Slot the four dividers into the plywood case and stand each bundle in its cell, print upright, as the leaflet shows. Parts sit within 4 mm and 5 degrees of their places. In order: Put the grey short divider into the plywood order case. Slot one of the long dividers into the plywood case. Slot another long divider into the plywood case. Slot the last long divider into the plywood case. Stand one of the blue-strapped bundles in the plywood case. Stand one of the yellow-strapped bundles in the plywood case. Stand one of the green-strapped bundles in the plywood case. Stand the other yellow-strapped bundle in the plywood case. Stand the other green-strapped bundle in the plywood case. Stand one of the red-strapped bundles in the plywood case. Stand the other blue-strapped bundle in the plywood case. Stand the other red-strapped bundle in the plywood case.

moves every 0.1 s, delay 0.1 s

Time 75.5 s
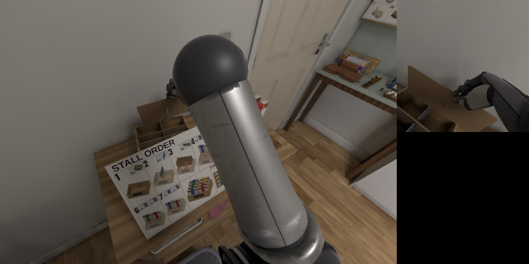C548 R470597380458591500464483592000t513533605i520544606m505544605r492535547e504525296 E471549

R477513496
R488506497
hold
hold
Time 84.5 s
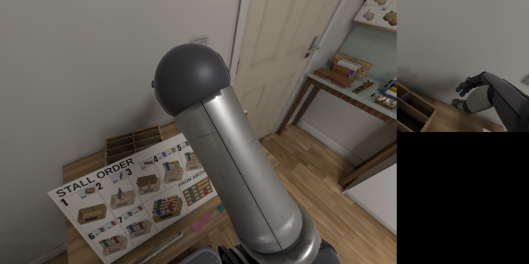C548 R463596378459591494467491594014t513526605i520553606m505553605r492534555e498526293 E471549

B502466500
B501480500
hold
hold
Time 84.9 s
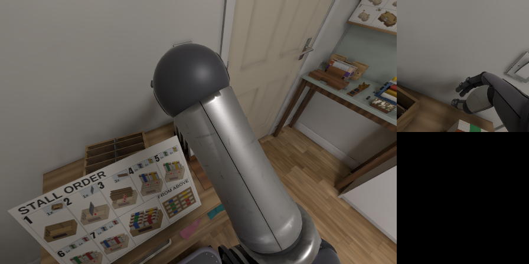C548 R463596377458591494467491594014t513526605i520553606m505553605r492534555e497526292 E471549

hold
hold
hold
hold
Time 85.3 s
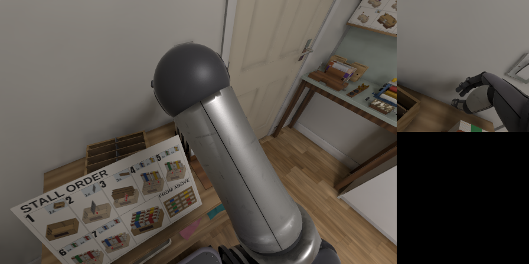C548 R463595378459591494467491594014t513526605i520553606m505553605r492534555e499526293 E471549

hold
hold
hold
hold
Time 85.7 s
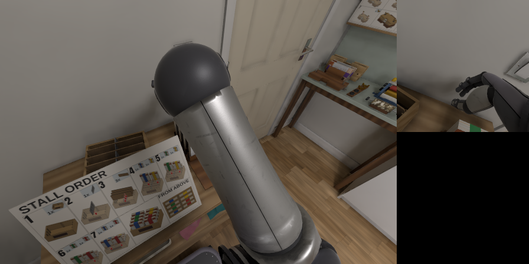C548 R463596378459591494467491594014t513526605i520553606m505553605r492534555e499526293 E471549

hold
R500500498
R500502496498499500500
R499505493496498500500e507499505
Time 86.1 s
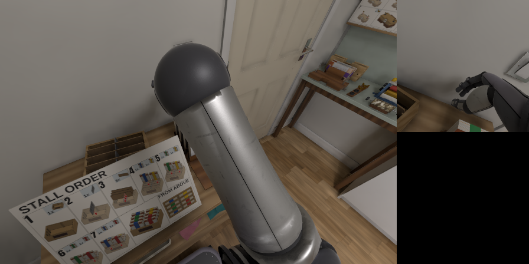C548 R463596378459591494467491594014t513526605i520553606m505553605r492534555e499526293 E471549

R499508489493496501500e513498508
R499511485490494501500e519497511
R500512481487492502500e523497513
R500512477485491502500e527498515
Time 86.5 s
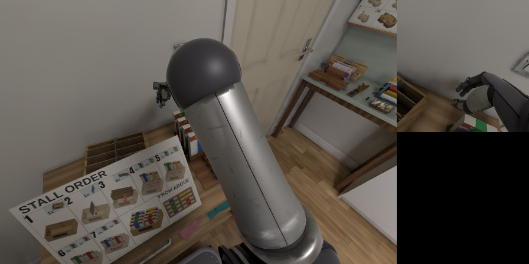C548 R463599374458590484463499593014t513526605i520553606m505553605r492534555e502526295 E471549

R500510473485489502500e532498516
R501507471484487502500e537499517
R502503470485486502500e541501517
R504498471486485502500e545503517
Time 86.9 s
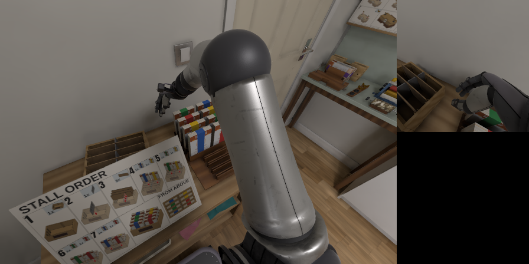C548 R463602365460584463451514586014t513526605i520553606m505553605r492534555e512525300 E471549

R506493473488485502500e548506516
R510488476491485502500e551508514
R514483482494486501500e553511512
R518480488498487500500e554513510
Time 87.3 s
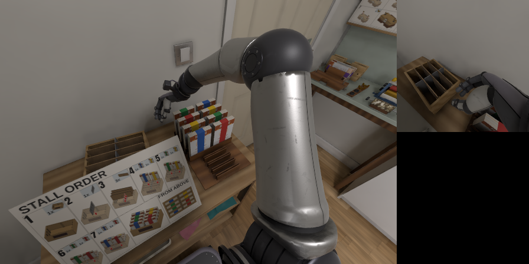C548 R466600355465577446437523574014t513526605i520553606m505553605r492534555e528526306 E471549

R523477496502490500500e553516508
R527476503505493499500e553519505
R531475510508496499500e551521502
R535474516511500498500e549523499
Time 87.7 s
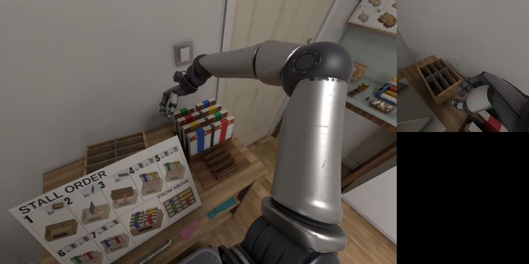C548 R474593354472578444429522567014t513526605i520553606m505553605r492534555e545531309 E471549

R539475522513503498500e546523496
R541475525514507498500e542524495
R543476527513509498500e538524494
R542478526512511498500e533523493
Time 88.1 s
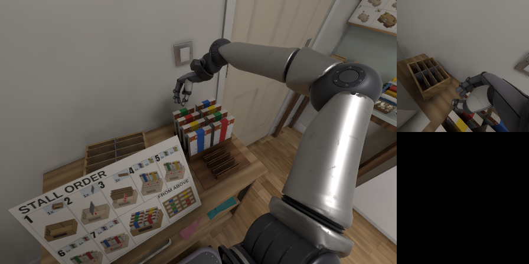C548 R487584362471585457432513572014t513526605i520553606m505553605r492534555e561539308 E471549

R541480525511512498500e528521493
R538483522510512499500e524519493
R534485519509511499500e520516493
R528488515507510500500e516513494
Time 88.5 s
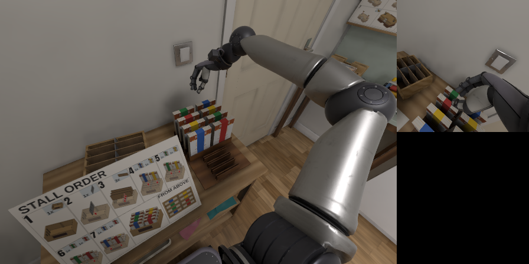C548 R500578372467590472443505582014t513526605i520553606m505553605r492534555e571546306 E471549

R520491510505507500500e511509496
R511495505503504500500e507506497
R504497502
hold
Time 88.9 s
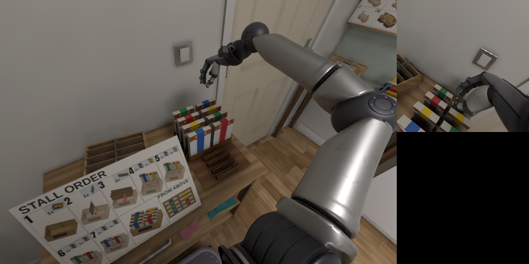C548 R507576376465591480450500586014t513526605i520553606m505553605r492534555e576550304 E471549

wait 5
R498500499
hold
hold
hold
hold
Rt500497500i500503500m500498499
Rt500488502i499514502m499490490
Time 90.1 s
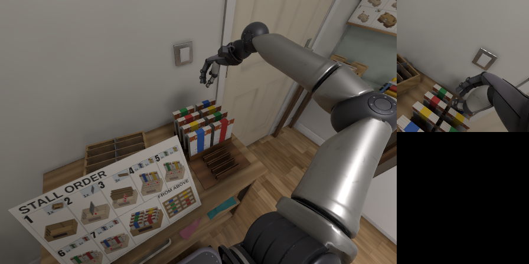C548 R507576376465592480449500586014t513526605i520553606m505553605r492534555e576550304 E471549

Rt500475501i498527501m499483475
Rt500469499i496530498m500488466
Rt500475497i495521496m501495473
Ri494510497m501499485
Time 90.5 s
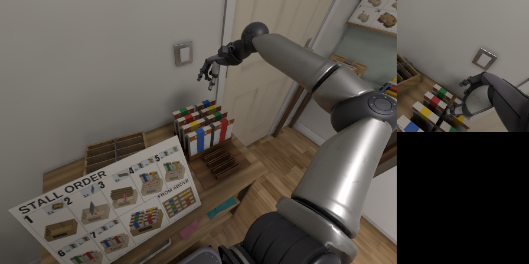C548 R507576376465592480449500586041t513504606i518579607m504536580r492534555e576550304 E471549

Ri496504498
Rm500500496
R499500498t500505501i499497501m500501496
R498505495t500514501i500491501
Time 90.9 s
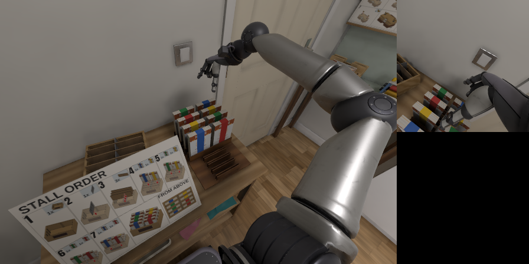C548 R507576376465592480449500586059t512490603i513587605m505536565r492534555e576550304 E471549

R497512490t500515501i500488501m500500499
R495525482t500512500i500490500
R494537475500501499500t500511500i500491500
R492546469t500512500i500491500
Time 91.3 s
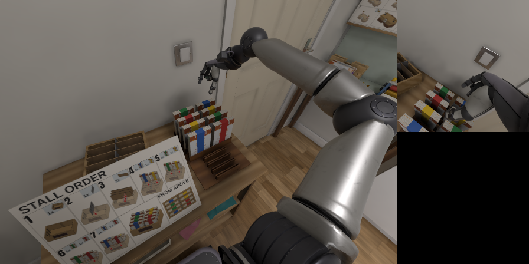C548 R506579373465592480450500586038t513505605i513574606m505537562r492534555e578551303 E471549

R491551466t500510500i500491500
R491552465t500502500i500491500
R491550467t500502500
R493541472t500500499i500496499
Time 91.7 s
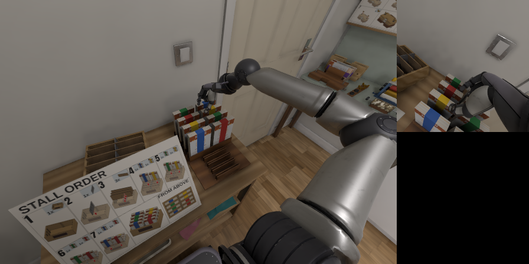C548 R504596363466592480450500587021t513516605i513564606m505536562r492534555e584560300 E471549

R494530479t500503500i500499500
R496517487t500502500
hold
hold
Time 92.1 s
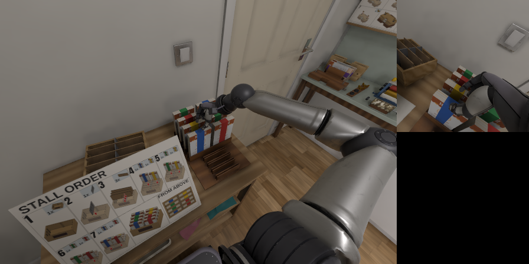C548 R502608355466592480450500587018t513517605i513561606m505536562r492534555e587566297 E471549

Ri500500499
R499500499
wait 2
R500505500
R500511500
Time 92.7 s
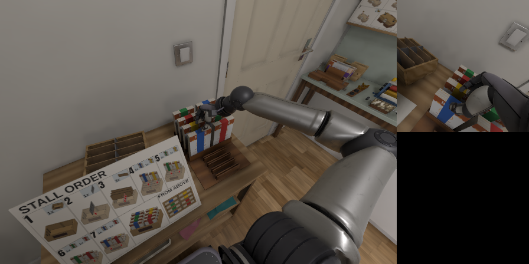C548 R502608355466592480450500587018t513518605i513561605m505536562r492534555e588566297 E471549

R500517500
R500519500t500504500i500497500
R500518500t500505500i500496500
R499516499t500505500
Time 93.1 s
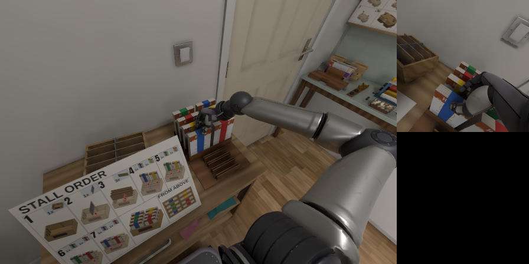C548 R502614355466592480450500587016t513520605i513559605m505536562r492534555e587567297 E471549

R499510499t500505500i500496500
Rt500504500i500496500
Rt500504500i500496500
Rt499500500i499500500
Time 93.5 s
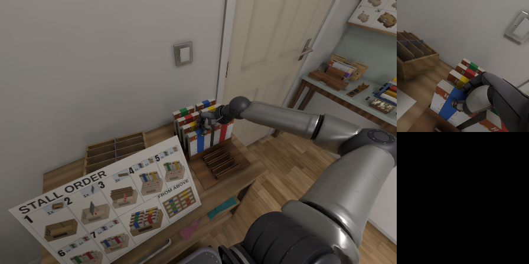C548 R502617355466592480450500587008t513525605i513555605m505536562r492534555e587567298 E471549

Rt500506498i500495499m500500499r500500499
Rt501512496i502489497m500500497r500500497
Rt502515495i503485495
R499498499t501514495m500500497
R499491499t501515495i502485495m500500497r500500498
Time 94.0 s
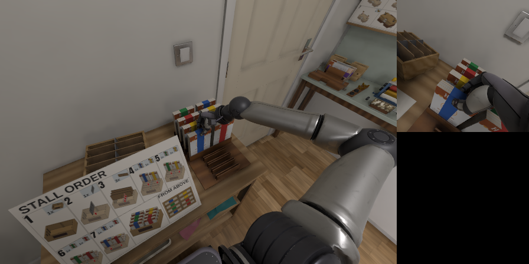C548 R502617355466592480450500587006t513527604i514554605m505536560r492534553e587567298 E471549

R499481499r500500498
R499466499m500500497r500500498
R499454499
R496447496m500500497r500500498
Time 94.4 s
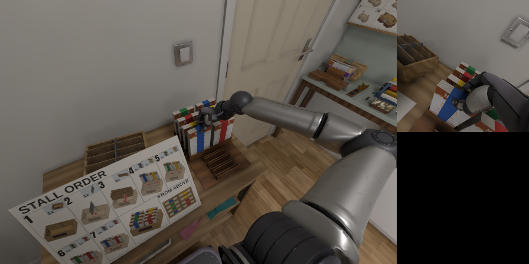C548 R502611355466592480450500587006t513527604i513554605m505537556r492534551e587567297 E471549

R491445493500501500500
R478448486500502500500e493479504
R466452480500504500500m500501499r500501498
R452460476500504500500
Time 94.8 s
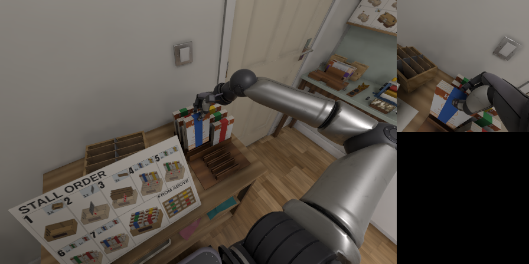C548 R498593352465592481452500587006t512527604i513554605m505537554r492534549e586562297 E471549

R443468477500505500500
R436476479500504501500
R433483483500504501500t502515495r499501499
R432489487500503501500e445458515
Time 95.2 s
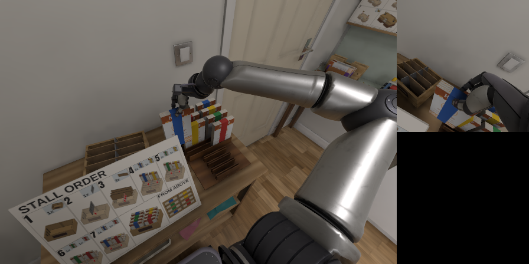C548 R480582345464592483456500590006t512527604i513554605m505537553r492535547e577546301 E471549

R430493490500503501500e439464514
R429496493500503500500e435471513
R428498496501503500500e431477511
R428500499
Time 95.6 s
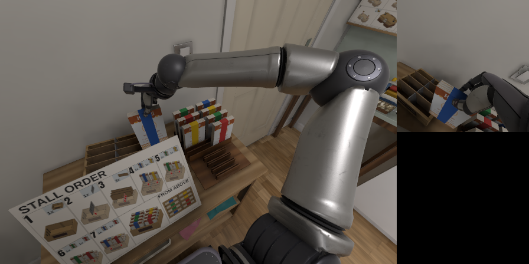C548 R457580342464592484460500592006t513527604i513554605m505537553r491536546e557533306 E471549

R429502502501502501500
R430504506500502501500
R430504508500502501500
R430505511
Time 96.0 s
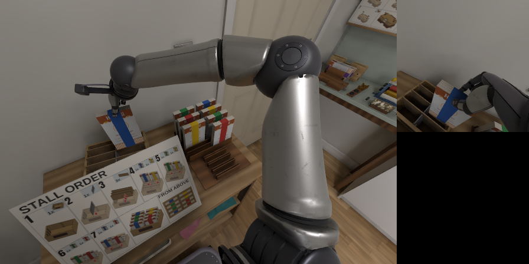C548 R433581343463592485462500592006t513527604i513554605m505537553r491536546e533529308 E471549

R431506512e431526501
R436506513e435532499
R443506513e440535495
R456505512e451531492
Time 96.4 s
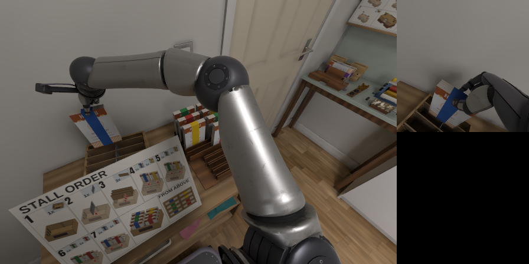C548 R410583347463592485462500593006t513527604i513554605m505537553r491536546e510536309 E471549

R470503509e463525492
R484501505t503515495m500500499
hold
hold
